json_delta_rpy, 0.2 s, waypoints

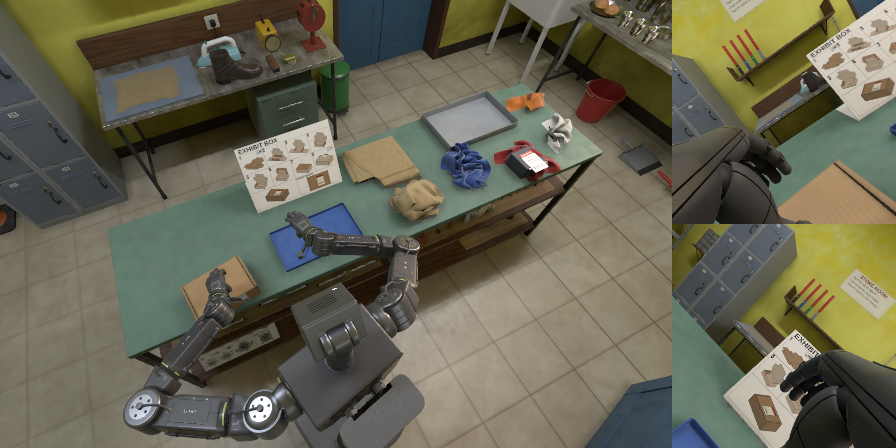R 573 -184 1013, 50 1 -87, 87 1 50, 61, tips 12 3 105, 17 77 106, 4 77 105, -10 77 102, -23 78 90. L 546 121 998, 33 -23 -91, -92 15 -37, 44, tips 13 -11 104, 18 -67 105, 4 -68 105, -10 -69 102, -23 -70 92. Base. Camera -97 114 2177, 43 -32 -85, -61 -79 -1

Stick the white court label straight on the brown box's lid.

{"right": {"position": {"x": -0.6, "y": -0.5, "z": 0.3}, "rotation": {"roll": 0.1, "pitch": 0.0, "yaw": 0.0}, "thumb": {"thumb_x": 0.1, "thumb_y": -0.9, "thumb_z": -0.1}, "index": {"index_x": 0.0, "index_y": -0.1, "index_z": 0.0}, "middle": {"middle_x": 0.0, "middle_y": 0.2, "middle_z": 0.0}, "ring": {"ring_x": 0.0, "ring_y": 0.5, "ring_z": 0.0}, "little": {"little_x": -0.1, "little_y": 0.6, "little_z": 0.1}}, "left": {"position": {"x": -0.7, "y": -0.5, "z": 0.4}, "rotation": {"roll": 0.1, "pitch": 0.0, "yaw": 0.0}, "thumb": {"thumb_x": 0.1, "thumb_y": 0.3, "thumb_z": 0.0}, "index": {"index_x": 0.0, "index_y": 0.3, "index_z": 0.1}, "middle": {"middle_x": 0.0, "middle_y": 0.8, "middle_z": -0.4}, "ring": {"ring_x": -0.1, "ring_y": -0.4, "ring_z": 0.0}, "little": {"little_x": -0.2, "little_y": -0.8, "little_z": 0.0}}, "base": {"forward": -5.2, "left": -42.0, "turn_left": -0.6}}
